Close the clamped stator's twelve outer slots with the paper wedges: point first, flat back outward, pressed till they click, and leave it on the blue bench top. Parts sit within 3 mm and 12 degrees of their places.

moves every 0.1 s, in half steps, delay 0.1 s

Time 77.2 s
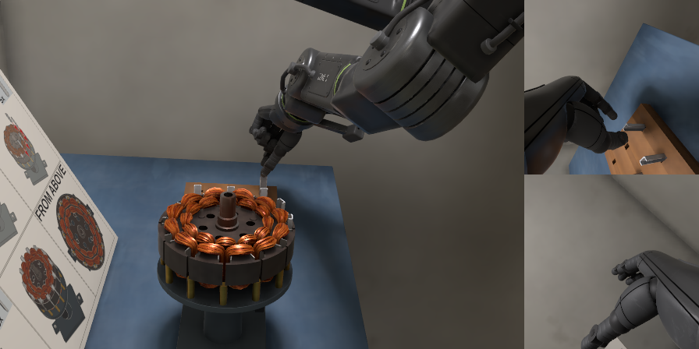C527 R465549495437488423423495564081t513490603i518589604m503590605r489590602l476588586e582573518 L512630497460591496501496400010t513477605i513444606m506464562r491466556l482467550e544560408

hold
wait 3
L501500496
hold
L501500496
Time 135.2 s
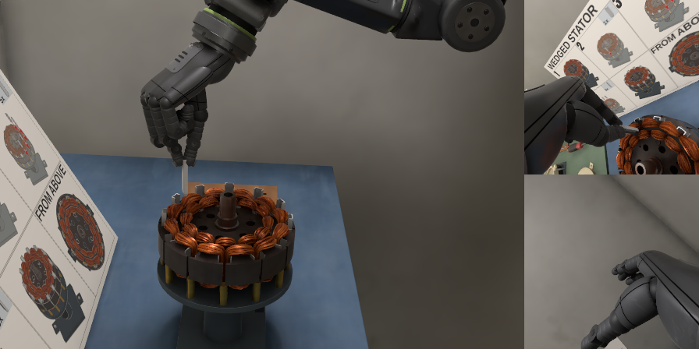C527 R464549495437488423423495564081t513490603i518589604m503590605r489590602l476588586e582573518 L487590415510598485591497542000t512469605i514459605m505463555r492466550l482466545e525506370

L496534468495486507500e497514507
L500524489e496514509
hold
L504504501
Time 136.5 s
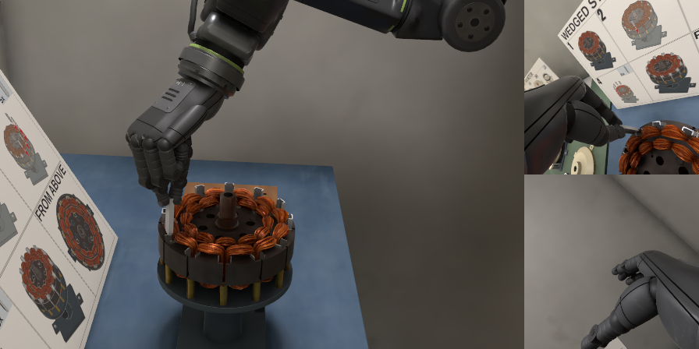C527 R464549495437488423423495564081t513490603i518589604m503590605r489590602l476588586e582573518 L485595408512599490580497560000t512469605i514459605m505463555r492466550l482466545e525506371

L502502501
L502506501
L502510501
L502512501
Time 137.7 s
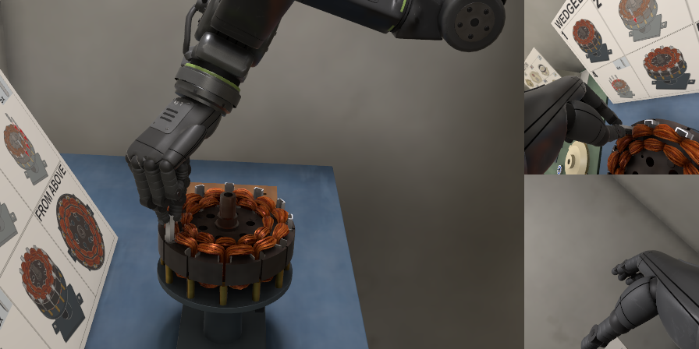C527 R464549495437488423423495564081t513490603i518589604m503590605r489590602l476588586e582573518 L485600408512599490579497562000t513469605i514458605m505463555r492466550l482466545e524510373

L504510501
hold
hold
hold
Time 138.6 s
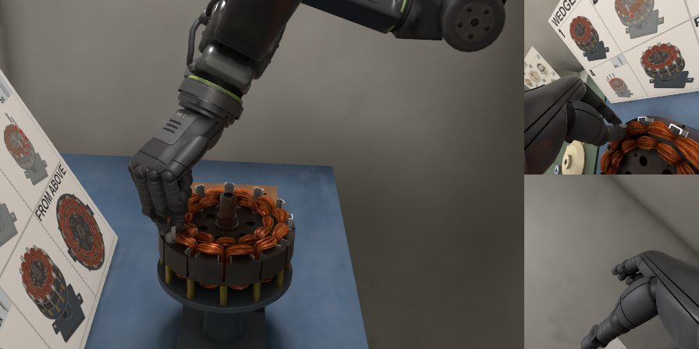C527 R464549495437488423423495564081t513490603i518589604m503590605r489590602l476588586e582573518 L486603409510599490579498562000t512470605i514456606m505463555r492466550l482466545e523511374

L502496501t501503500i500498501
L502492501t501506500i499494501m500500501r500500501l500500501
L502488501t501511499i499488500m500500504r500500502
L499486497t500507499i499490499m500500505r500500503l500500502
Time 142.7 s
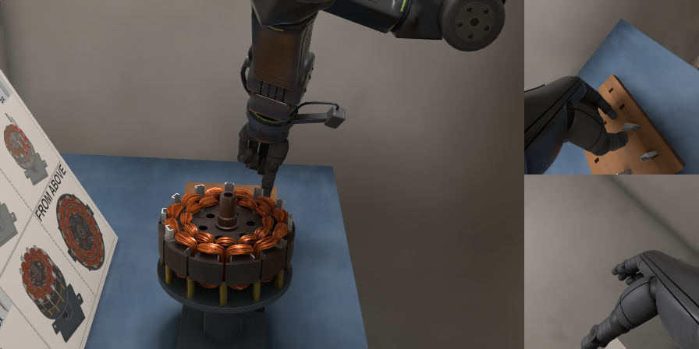C527 R465549495437488423423495564081t513490603i518589604m503590605r489590602l476588586e583573518 L512629476489597479501479402010t513477604i513444605m505464562r492466555l482468550e519531408

L503506499
hold
hold
hold
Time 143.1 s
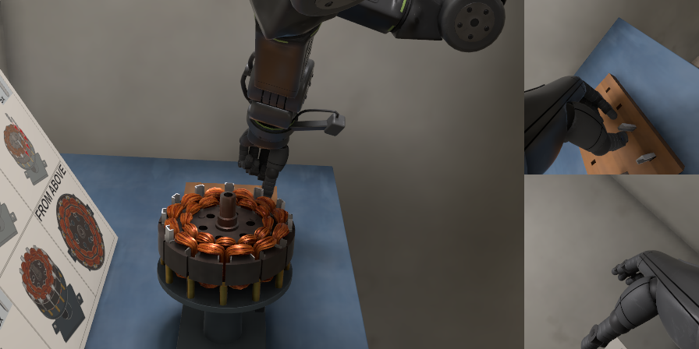C527 R464549495437488423423495564081t513490603i518589604m503590605r489590602l476588586e582574518 L512630476489597479501479402010t513477604i513444605m505464562r492466555l482468550e520532408

L503508499500498500500t500497500i500504500
L503516499e511520500
L502516501500498500500i500504500e514524497
L503512499500498500500t499497500i500505500e513522494
Li500505500
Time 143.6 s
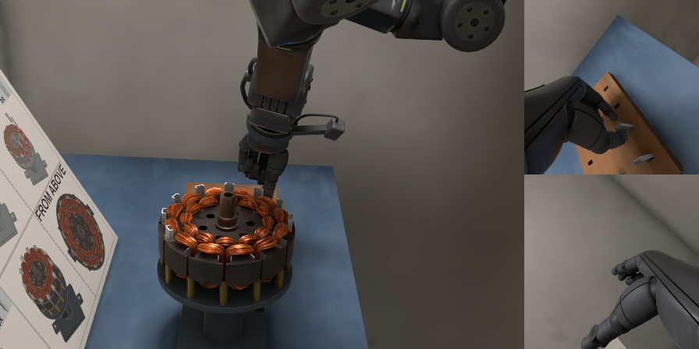C527 R464549495437488423423495564081t513490603i518589604m503590605r489590602l476588586e582573518 L512632476490597479502479402006t513474604i513448605m505464562r492466555l482468550e522535408

Lt499497500i500505500
Lt500497500i501505500
Lt500497501i500505500
Lt500497501i501505500
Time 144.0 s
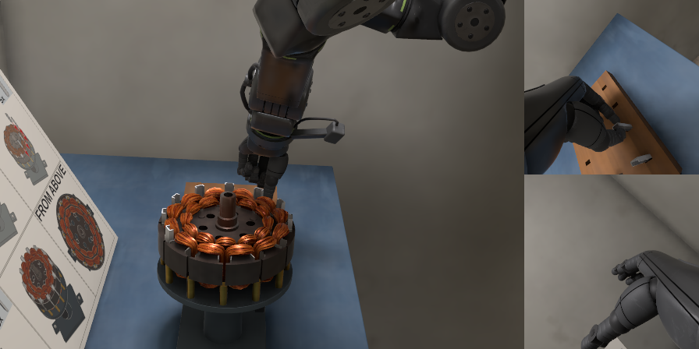C527 R464549495437488423423495564081t513490603i518589604m503590605r489590602l476588586e582573518 L512633476490597479502479402000t512471604i514453606m505463562r492466555l482468550e522536407

L502496501t500496500
L502486501
L502472501t501494498i501506498m500500499l501499500
L501450498500496500500t501493497i501507497m500500497r500500497l501499498
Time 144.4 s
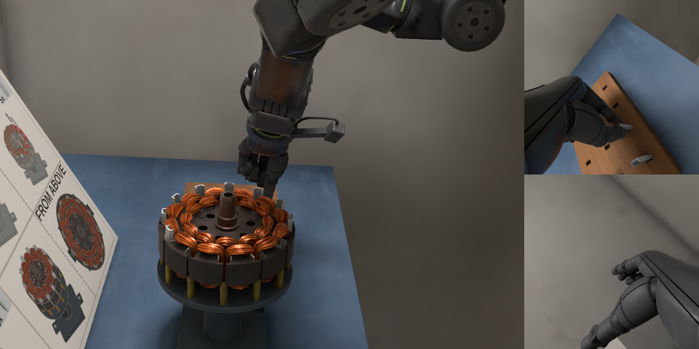C527 R464549495437488423423495564081t513490603i518589604m503590605r489590602l476588586e582573518 L512632476490597479502479402000t512469605i514456606m505463562r492466555l482468550e522535406

L500428494500490500500t501492498i501508497
L496408477502468501500i501506498m500500497l500500498
L490396459503444499500i500504499m500500497r500500498l500500498
L483396439504422500500r500500498l500500498
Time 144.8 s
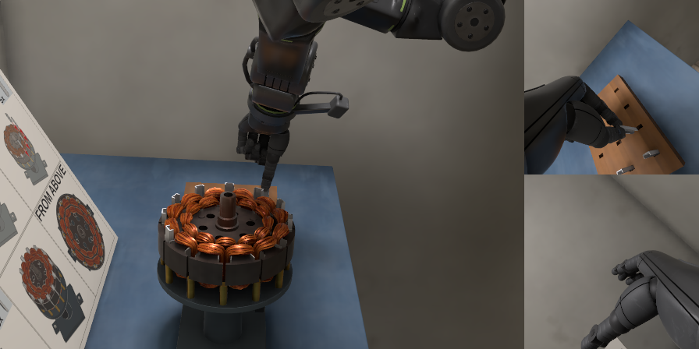C527 R464549495437488423423495564081t513490603i518589604m503590605r489590602l476588586e582573518 L512621474492597479512480403000t512470605i515459605m505463559r492466552l482467548e521531397

L478404426504406500500e527488401
L475412419502398501500
L473416416500394500500i501507498m500500499r500499499l500499499
L472416413499394497500e519476437
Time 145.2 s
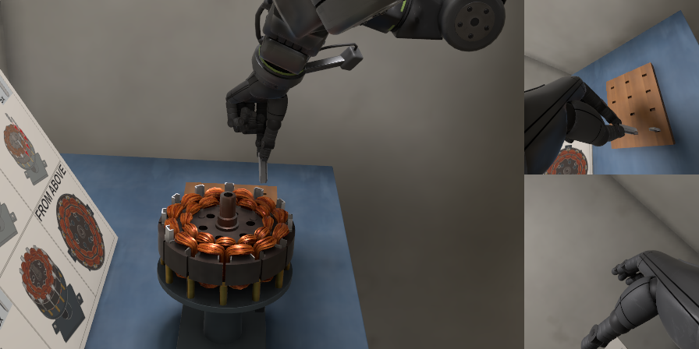C527 R465549495437488423423495564081t513490603i518589604m503590605r489590602l476588586e582573518 L509605463503598479557481420000t512468605i514457606m505463557r492466551l482467546e526529382

L473418412499394497500e515470446
L473422407498394495500e506452453
L472430403498394495500e497430460
L472438398500394496500e490408466
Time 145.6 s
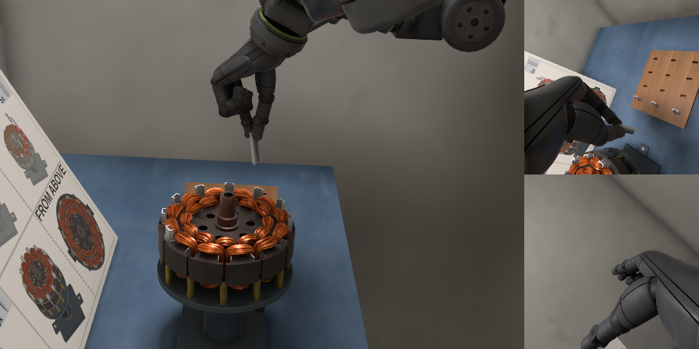C527 R464549495437488423423495564081t513490603i518589604m503590605r489590602l476588586e582573518 L504592448516598485592480465000t512468605i514458605m505463556r492465550l482466545e528522373

L472448394499394497500e491400468
L469458388499394502500e496402473
L471466385498394506500e497402480
Re497500501 L471476385494394510500e496410490
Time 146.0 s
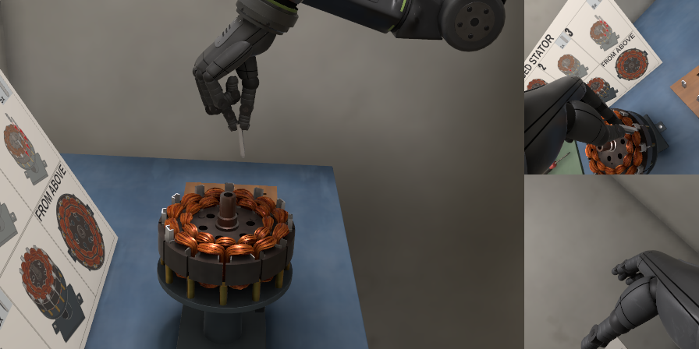C527 R464549495437488423423495564081t513490603i518589604m503590605r489590602l476588586e582573518 L500584432522597498595479522000t512468605i514458605m505463556r492465550l482466545e527506368

Re496498500 L473488386490396515500e492422503
L473506390484400519500e481436525
Re499498504 L475526397478408521500e473458541
L477544413477428519500t503492497r500500499e473488541
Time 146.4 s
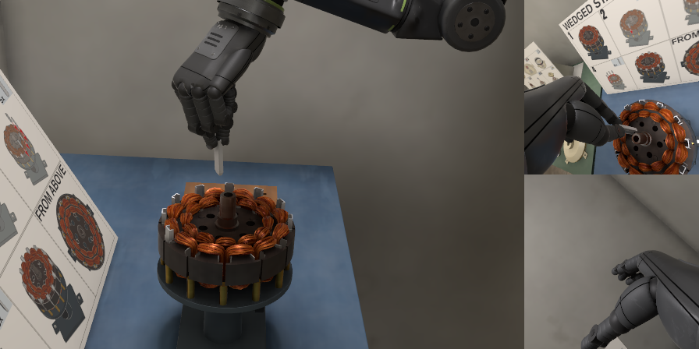C527 R465549495437488423423495564081t513490603i518589604m503590605r489590602l476588586e583573518 L495583414514599504570488571000t512468605i514458605m505463556r492465550l482466545e525496369

L482554432481450514500e478514532
L489550457488472508500
L498544478
L501528492
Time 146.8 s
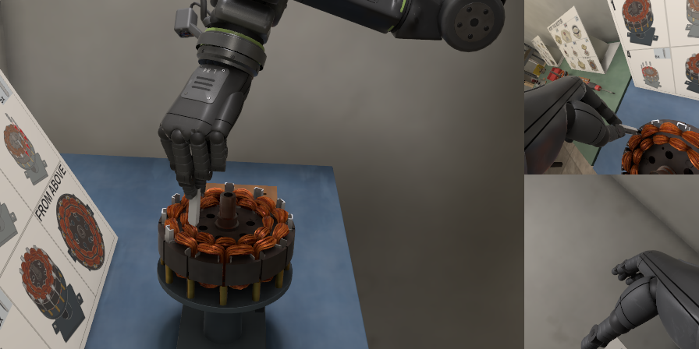C527 R464549495437488423423495564081t513490603i518589604m503590605r489590602l476588586e582574518 L492592403507600498548499588000t513468605i514458605m505463556r492465549l482466545e523498373

hold
hold
hold
hold
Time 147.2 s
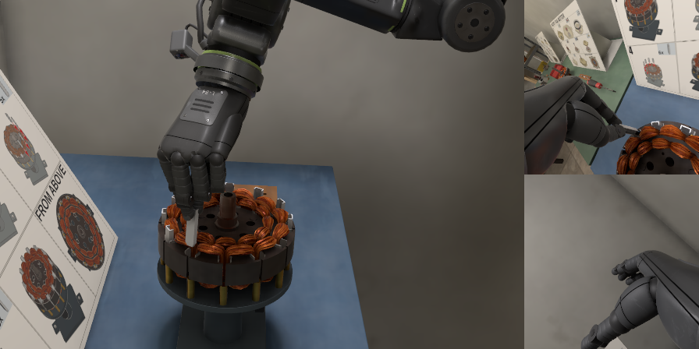C527 R465549495437488423423495564081t513490603i518589604m503590605r489590602l476588586e582574518 L492594402506600497547500588000t513468605i514458605m505463556r492465549l482466545e522500374

hold
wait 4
L501498503499498497500
L502500501499494493500
L502504501499492491500
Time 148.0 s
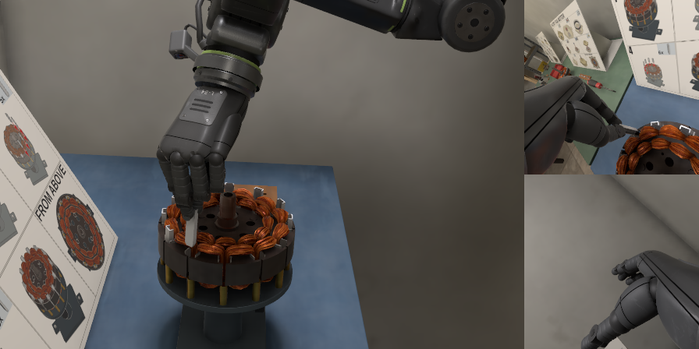C527 R465549495437488423423495564081t513490603i518589604m503590605r489590602l476588586e582574518 L492594403507600497546499589000t513468605i514458605m505463556r492465549l482466545e522500374

L502508501
L502510501500496496500
L502512501
L502512501
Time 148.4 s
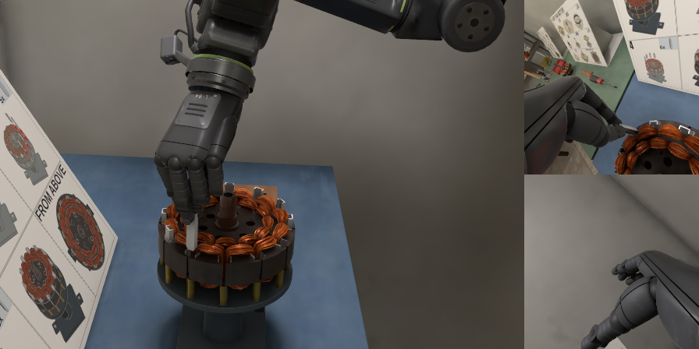C527 R464549495437488423423495564081t513490603i518589604m503590605r489590602l476588586e582574518 L492596403511599497544498590000t513468605i514458605m505463556r492465549l482466545e522501375

L502512501
L501512503499500502500
L503514503
L503514503
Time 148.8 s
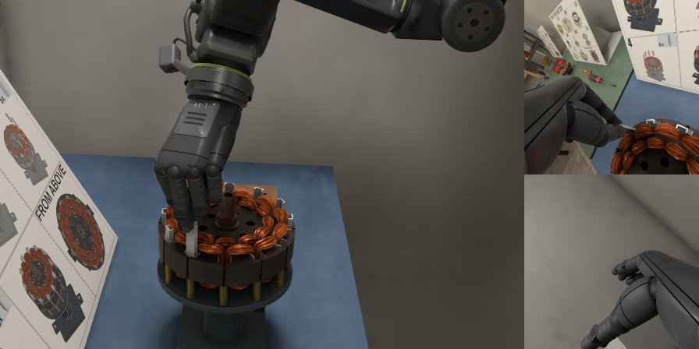C527 R464549495437488423423495564081t513490603i518589604m503590605r489590602l476588586e582574518 L492598403511599497544498590000t513468605i514458605m505463556r492465549l482466545e521503376

L503514503497500501500
L503512503
L503512503
L504510501499500502500
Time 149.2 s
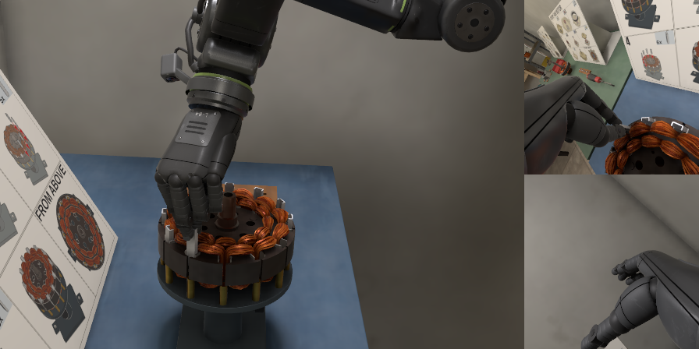C527 R464549495437488423423495564081t513490603i518589604m503590605r489590602l476588586e582574518 L492601403510599495544500590000t513468605i514458605m505463556r492465549l482466545e521504378

hold
L504502501
hold
hold
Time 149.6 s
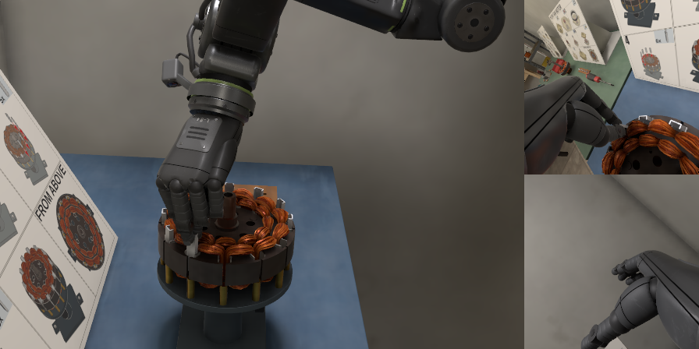C527 R464549495437488423423495564081t513490603i518589604m503590605r489590602l476588586e582574518 L492602403510599495544500590000t513468605i514458605m505463556r492465549l482466545e521505378

L504504501t500496499i500503499
L504506501t499500500i500499500
L504506501498500499500t500501500
Lt501502500i500498501
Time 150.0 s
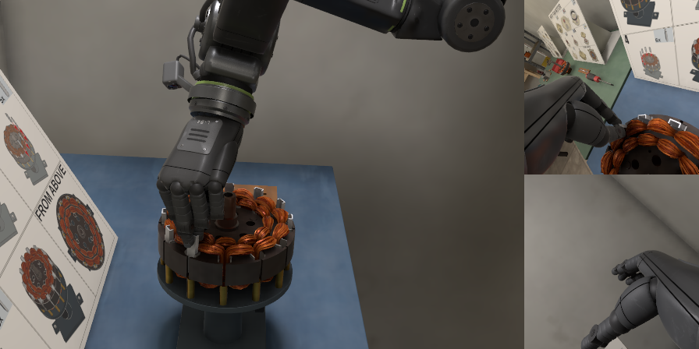C527 R464549495437488423423495564081t513490603i518589604m503590605r489590602l476588586e582574518 L492602403510599495544500590000t512470605i514457605m505463556r492465549l482466545e521506378

Lt501502500i500498501
L503498503t501503500i500496501e498498506
L501492503t500508499i498488499m500500502r500500502l500500501e499494504
Re497500501 L502488501502500501500t500508500i498485498m500500504r500502503l500501503e498488499
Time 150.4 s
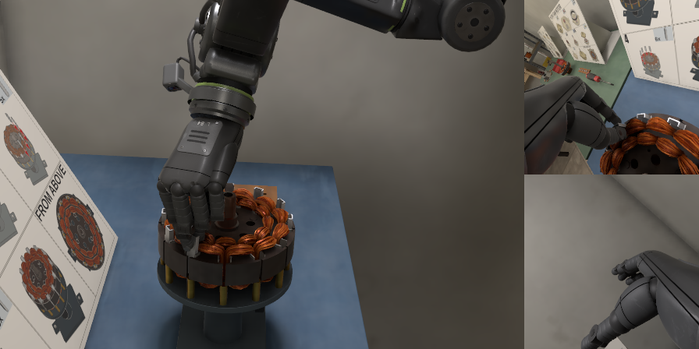C527 R464549495437488423423495564081t513490603i518589604m503590605r489590602l476588586e583573518 L492602403510599495544500590002t513473605i514453606m505463556r492465550l482466545e520506379

L500486496t500505500i499490499m500500505r500502503
L497486490t500501500i500496500m500500502r500501503l500501503
L495488485503500499500i500501501m500500502
L492494482m500500502
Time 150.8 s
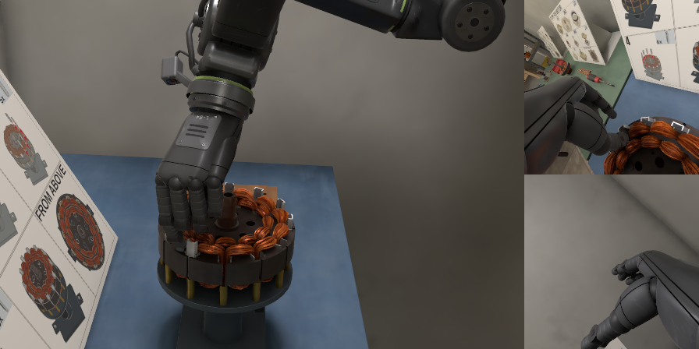C527 R464549495437488423423495564081t513490603i518589604m503590605r489590602l476588586e582574518 L492601402510599496544499590012t513478604i513443605m506464560r492467553l482467549e521504377

L493498484r500500502l501500501
L496504490
L498508495
L500510496
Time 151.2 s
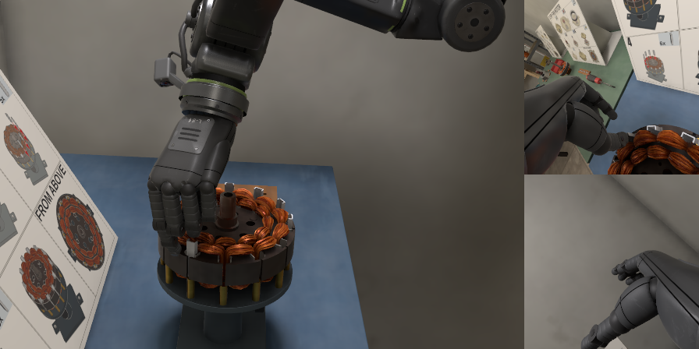C527 R464549495437488423423495564081t513490603i518589604m503590605r489590602l476588586e582573518 L490601400510599497544499590011t513477604i513444606m506464562r492467555l482467550e521504376

L501512498
L503512499
hold
hold
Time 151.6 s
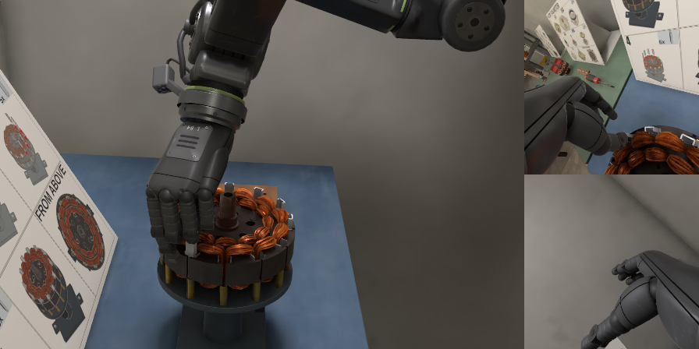C527 R465549495437488423423495564081t513490603i518589604m503590605r489590602l476588586e582573518 L490602399510599497544498590011t512477604i513444606m506464562r492467555l482467550e521505376

hold
L503490499
L503472503500504500500
L501460530500522500500t500500501
L501454563501544498500e489466517
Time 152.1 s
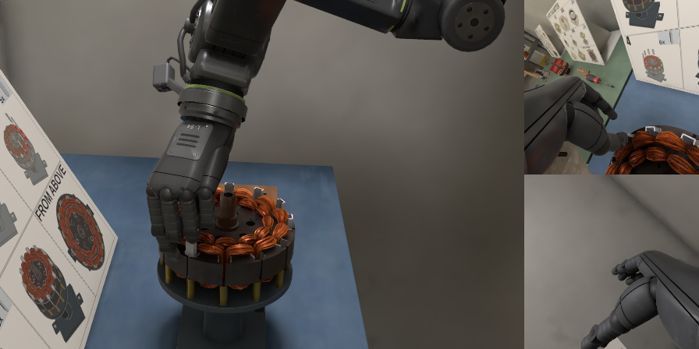C527 R464549495437488423423495564081t513490603i518589604m503590605r489590602l476588586e582574518 L490600400510599497545498589011t513477604i513444606m506464562r492467555l482467550e522503375

L502464587503570497500e485470526
L501480600504588495500e484474530
L500492601505598493500e488486525
L500498601505604493500e498510506
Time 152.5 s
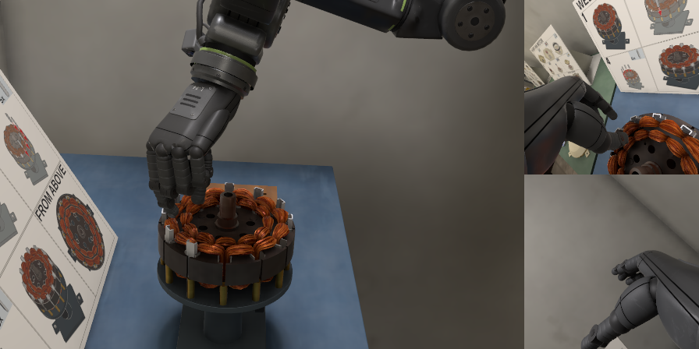C527 R465549495437488423423495564081t513490603i518589604m503590605r489590602l476588586e583573518 L490595413511599494575496566011t513477605i513444606m506464562r492467555l482467550e519499380

L503500600505606493500e509532484
L503502600503608493500e516554476
L502506598502608494500e514552482
L500512597502606494500e505540498
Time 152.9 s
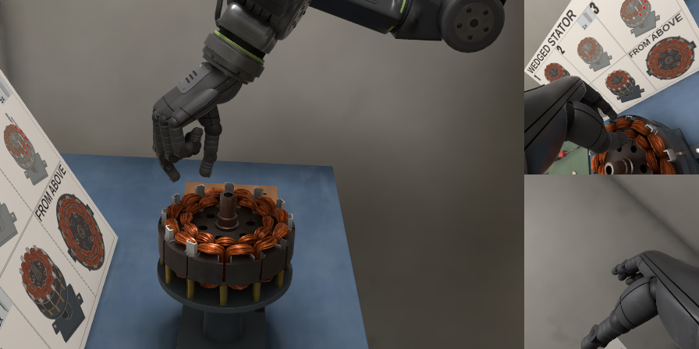C527 R464549495437488423423495564081t513490603i518589604m503590605r489590602l476588586e582573518 L490596429511599489599490513011t513477605i513444606m506464562r492467555l482467550e521504378

L499526594500606494500e499540513
L500538591500606494500e489528532
L501550584499608493500e485526542
L501560578498608495500e484528552
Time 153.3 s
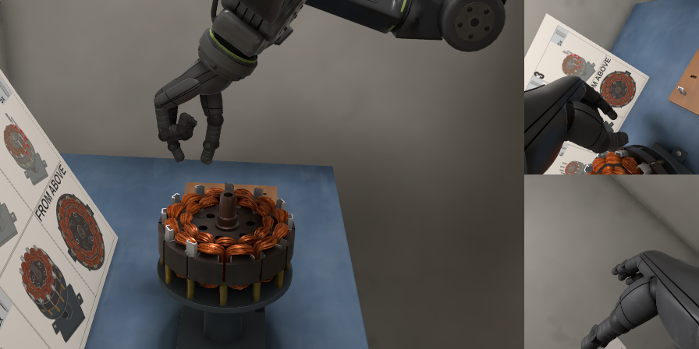C527 R464549495437488423423495564081t513490603i518589604m503590605r489590602l476588586e582573518 L489600444507598483589486456011t513477605i513444606m506464562r492467555l482467550e519509382

L502566574498608495500e484536560
L502568570497606497500e484538571
L502566565497598497500e484534582
L501564561496590499500e486528594
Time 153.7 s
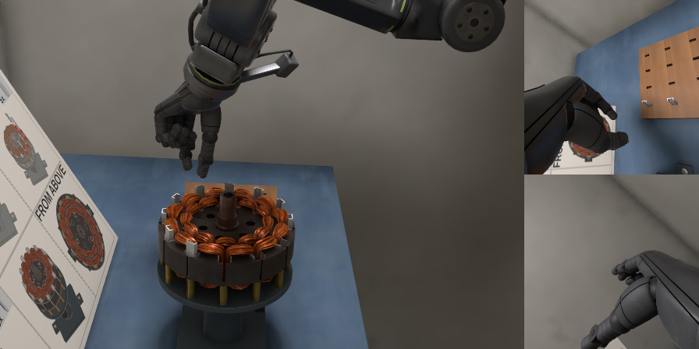C527 R464549495437488423423495564081t513490603i518589604m503590605r489590602l476588586e582574518 L489611455500598478547481414011t513477605i513444606m506464562r492467555l482467550e516515393

L498566553498578499500e499550582
L497572546499562502500e517576561
L499572534501544503500e526586543
L503564519
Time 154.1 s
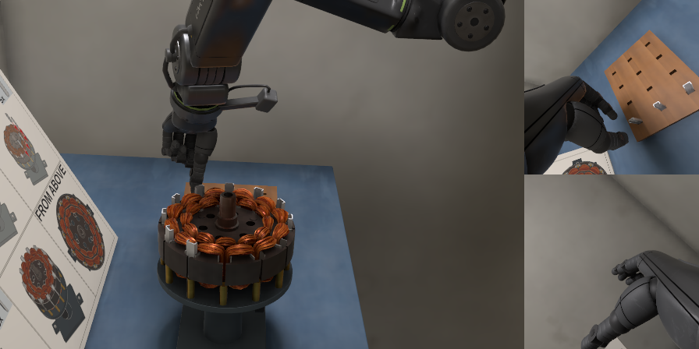C527 R464549495437488423423495564081t513490603i518589604m503590605r489590602l476588586e583573518 L488623464492597478508479403011t513477605i513444606m506464562r492467555l482467550e517525404

L504546506
L504526500
hold
hold
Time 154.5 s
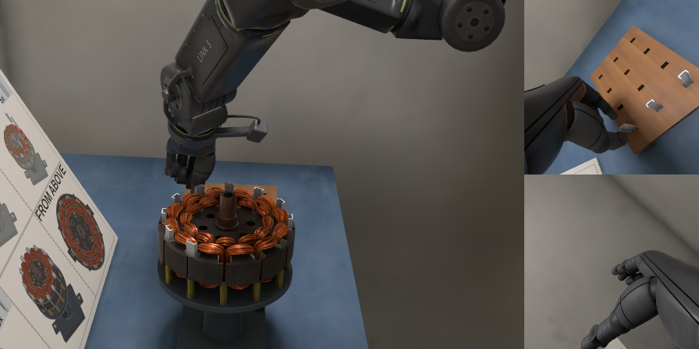C527 R465549495437488423423495564081t513490603i518589604m503590605r489590602l476588586e583573518 L488630465490597479501479402011t513477605i513444606m506464562r492467555l482467550e519531407

hold
hold
L503508499t500493500i500506500
L503516499
L503516499t500493500i501506500e514526502
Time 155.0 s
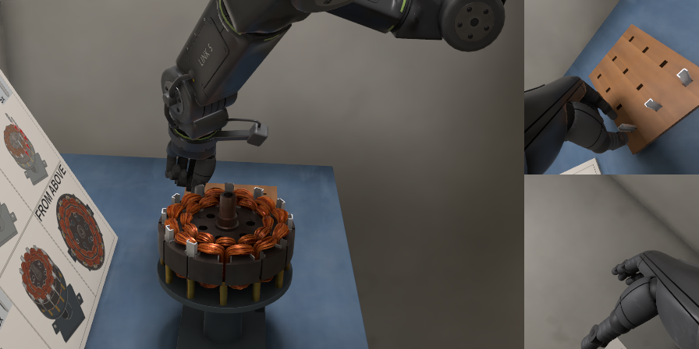C527 R464549495437488423423495564081t513490603i518589604m503590605r489590602l476588586e582573518 L488631465489597479501479402007t513475605i513446606m506464562r492467555l482467550e520532407

L503512499t500493499i501507499e513524499
Lt500493500i501506500
Li501506500
Lt500498500i500503500
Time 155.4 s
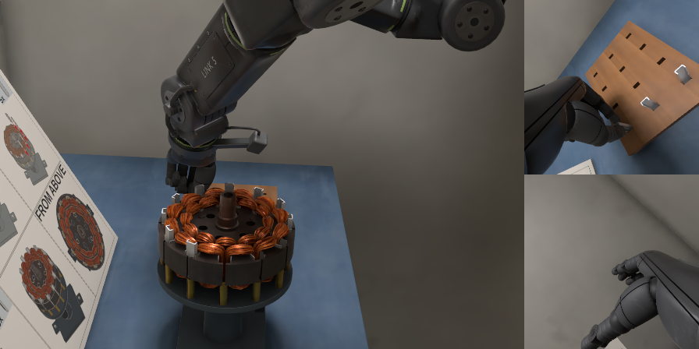C527 R465549495437488423423495564081t513490603i518589604m503590605r489590602l476588586e583573518 L488633465489597479501479402000t513467605i514453606m506464562r492467555l482467550e522535407

Lt501495497i501505497m500500499r500499499
Lt501494497i501506497m500500497r500500498l500500498
L503496499t501490497i501507497r500500497
L503484499t501490498i501509498m500500497l500500498
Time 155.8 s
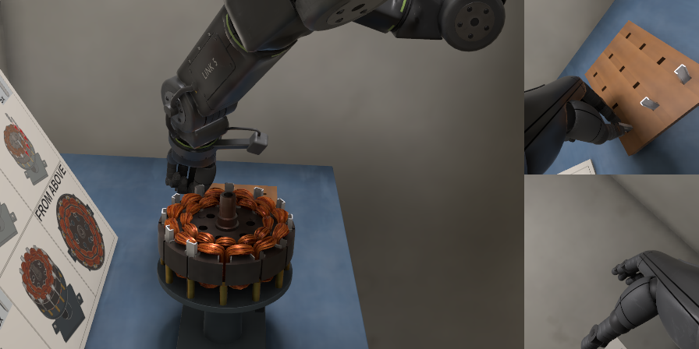C527 R464549495437488423423495564081t513490603i518589604m503590605r489590602l476588586e582573518 L488633465489597479501479402000t513466604i514454605m506463561r492466554l482467549e522535407

L503470499500498500500m500500497r500500498l500500498
L504446495500494500500r500500498
L503424488500484500500
L506410474501460498500m500500498r500499498l500499498e479428440
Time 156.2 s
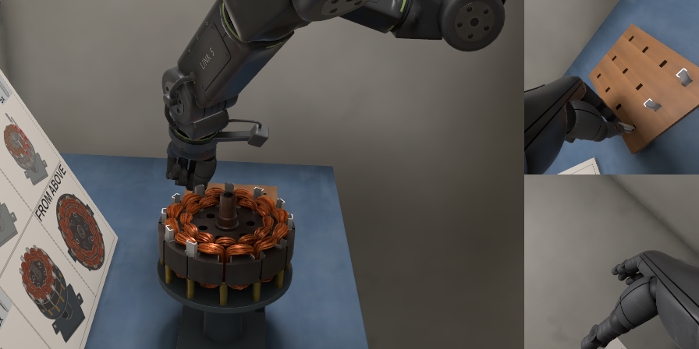C527 R464549495437488423423495564081t513490603i518589604m503590605r489590602l476588586e583573518 L488628465490597479503479402000t512466605i514455606m506463557r492467551l482467547e519528403

L509404463501434498500e494442418
L512406455501412498500
L509408452502398501500
L505412450502392501500
